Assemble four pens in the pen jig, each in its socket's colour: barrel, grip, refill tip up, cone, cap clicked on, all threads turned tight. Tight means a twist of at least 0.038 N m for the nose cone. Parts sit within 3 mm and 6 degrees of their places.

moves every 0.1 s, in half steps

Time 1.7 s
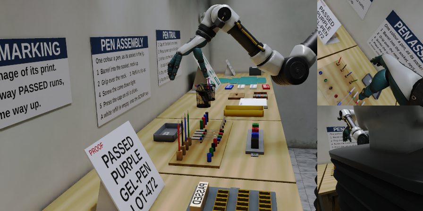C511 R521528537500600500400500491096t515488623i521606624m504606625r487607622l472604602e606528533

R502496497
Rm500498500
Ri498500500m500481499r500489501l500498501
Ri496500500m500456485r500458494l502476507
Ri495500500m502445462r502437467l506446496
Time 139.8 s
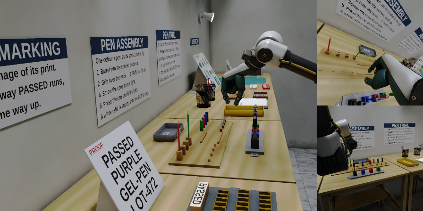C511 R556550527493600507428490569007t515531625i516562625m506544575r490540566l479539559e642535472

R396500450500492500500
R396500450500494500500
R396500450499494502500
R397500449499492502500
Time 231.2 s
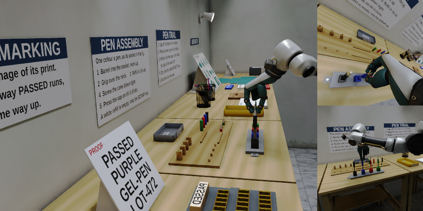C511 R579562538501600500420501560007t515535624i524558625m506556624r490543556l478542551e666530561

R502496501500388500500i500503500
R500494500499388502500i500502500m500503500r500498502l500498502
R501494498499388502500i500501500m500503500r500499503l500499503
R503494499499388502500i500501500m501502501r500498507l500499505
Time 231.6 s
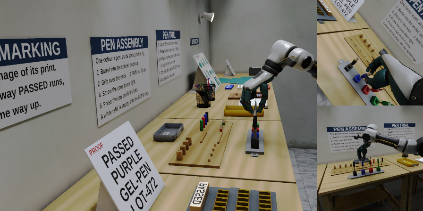C511 R579561539501600501401501485013t515533624i524561625m506561625r490542558l478541553e670536578

R501496498499388502500t500499500l501499503
R501496498497388501500i500501500r500500504l500499502
R501496498498388499500m500501500r500500502l500500502
R503494499498390499500r500500502l500500502
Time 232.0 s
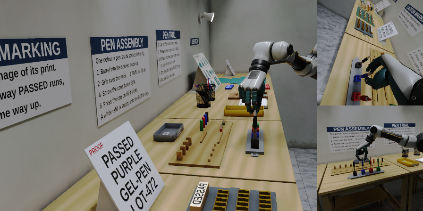C511 R579562539500600501441501419015t515532624i524562625m506562625r490541564l478540556e660532597

R501494498498392499500
R501496498498390499500l501500502
R501496498498388499500r500499501
R501494498498388499500
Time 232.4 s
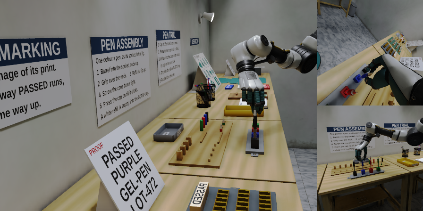C511 R579562539499600500515501401015t515532624i524562625m506562625r490540566l479540559e645523598

R501494498498392499500l500499501
R504494498499406497500
R504494498501444498500
hold
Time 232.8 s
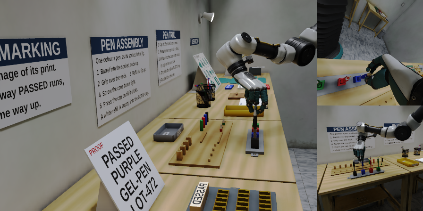C511 R579561538500600500563500422015t515532624i524562625m506562625r490540566l478539559e635514582

R503494502
hold
hold
hold
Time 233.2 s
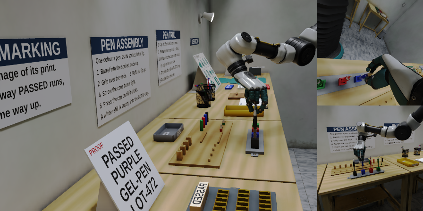C511 R579561539500600500563500423015t515532624i524562625m506562625r490540566l478539559e635514582

hold
R501498498
R503498499
hold
hold
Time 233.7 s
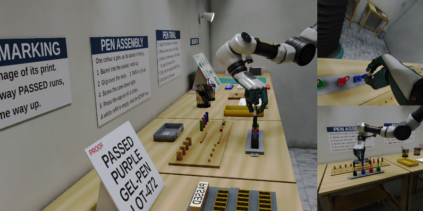C511 R579561538500600500563500423015t515532624i524562625m506562625r490540566l478539559e635514582

hold
R503496499499502502500t500505500i500496500m500495500
R503496499499504502500
R503496499500506500500i500496500m500495500
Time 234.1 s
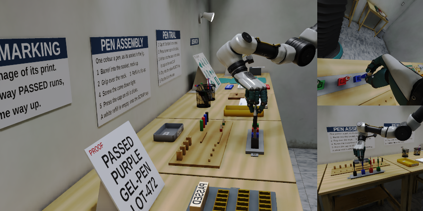C511 R579561538500600500562500422009t515535624i524559625m506559626r490540566l478539559e635515583

R503498499500506500500t500504500i500496500m500495500
R503498499500508500500t500504500i500496500m500495500
R504498501500512500500t500499500i500495500m500497500
R503498502500532500500t500504499i500499500m500498499
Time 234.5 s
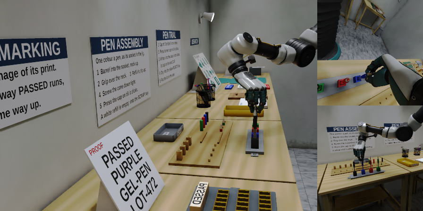C511 R579561538500600500555500417004t515535625i524555626m506555626r490540566l478539559e636516584

R502498501500558500500t501509497i499498499m500497498r500501498l501500498
R502498501502584501500t502514495i499498498m499496497r500500497
R504498501500600500500t502512496i499496498r500500497l501500497
R506496499499608502500i499494498m500495498r500500497
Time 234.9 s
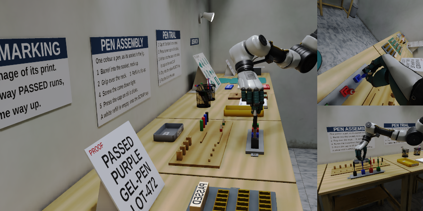C511 R579562539500600501507501400001t515539624i524557625m506554625r490540563l479539557e644523597

R504496498499610502500i498493498r500500497l501500498
R503496495500610500500r500500497l500500498
R502496497500612500500
R502496497500612500500r500500497l500500498
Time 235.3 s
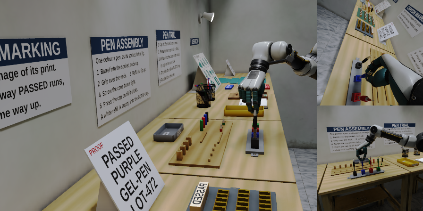C511 R579561539501600500435500424001t515539624i524556626m507553625r490540560l479539555e659532598

R501498498502610501500
R501498498502612501500i499493497r500501497l500501498
R501498498503612499500
R502498497503612499500
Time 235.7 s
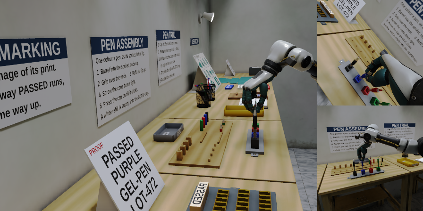C511 R579561539500600499400500492001t515539624i524556625m507553625r490541557l479540552e670536579

R502498497503612499500r499501499l500501499
R502498497503610499500
R501498498503610499500
R501498498501606498500r500502499l500501499
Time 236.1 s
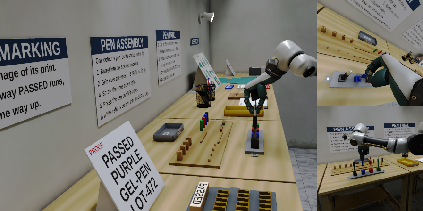C511 R579562539499600499430500571001t515538624i524555625m507553625r490542556l478541551e666531562

R501496498501596498500
R503496499502564497500
hold
hold
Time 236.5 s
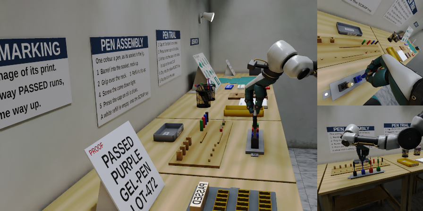C511 R579562538500600499460500592001t515538624i524555625m507553625r490543556l478542551e658524555

hold
R503496499501472498500t501506498i499497499m500498499
R501496498500440500500t500499500i500499500m500499500
R503496499500412500500t500498500i500502500m500502500
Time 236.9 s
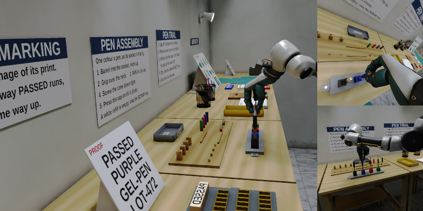C511 R579562538500600499437501578003t515537624i524556625m507553625r490543556l478542551e662527558

R503496499500396500500t500496500i500504500m500505500
R504496501500388500500t500495500i500506500m500509500r500499502l500499501
R503496499499388502500t500495500i500506500m500510500r500496503l501497503
R503496499499388502500t500498500i500502500m500505500r500499505l500499504
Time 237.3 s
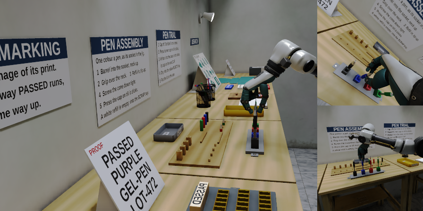C511 R579561539501600500401501511016t515531624i524562625m507562625r490541558l478540553e670535572

R503498499499388502500i499500500m500501500r500499504l501499503
R503498499500386500500r500501505l501499506
R501498498500386500500r500499505
R501496498498386499500
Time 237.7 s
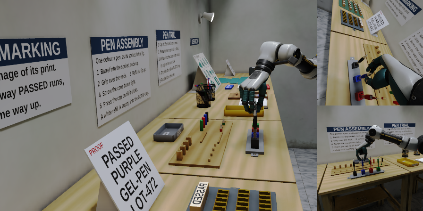C511 R579562539500600501423500436015t515532624i523562625m507562625r490540564l479539559e664534592

R503496499498388499500r500500502
R503496499498388499500r500500501
R501498498499386497500
R501496498499386497500
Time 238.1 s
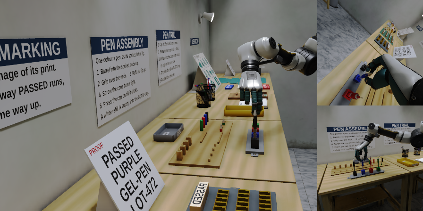C511 R579562539499600501492501400015t515532624i523562625m507562625r490540566l479539559e650526600

R501494498499388497500
R501494498499392497500
R504494498498402499500
R506494499498436499500
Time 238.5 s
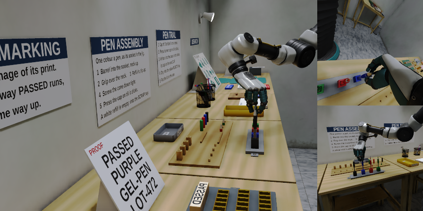C511 R579562538500600500559500419015t515532624i523562625m507562625r490540566l479539559e636516585

R504494501500474500500
hold
hold
R503496499
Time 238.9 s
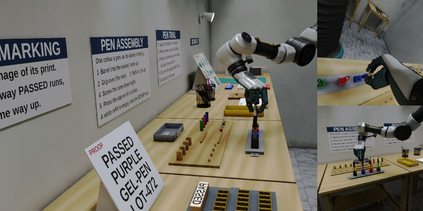C511 R579561539500600500564500423015t515532624i523562625m507562625r490540566l479539559e635514582

hold
Rt500505500i500496500m500496500
R503498499500502500500
R503498499500506500500i500496500m500496500
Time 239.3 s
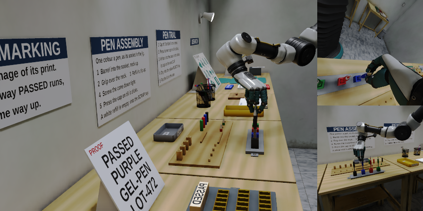C511 R579562538500600500563500422008t515536624i523558625m507559625r490540566l479539559e635514582

R504498501500508500500t500504500i500496500m500496500
R503496499500506500500t500504500i500496500m500496500
R503496499500506500500t500499500i500501500m500496500
R503498499500510500500i500501500m500495500
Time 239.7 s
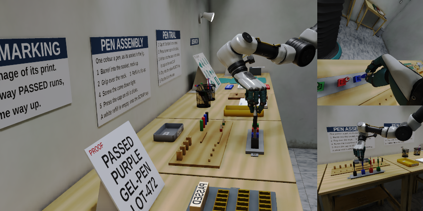C511 R579561538500600500559500419005t515536625i524557626m507555625r490540566l479539559e635515583

R504498501500532500500t501504499i500498499m499500500
R503498502502558501500t501510498i499495499m499499499r500500499l500501499
R503496502502584501500t501512497i499494499r500500497l501500497
R503496499500602500500t501511497i499493498m500497498
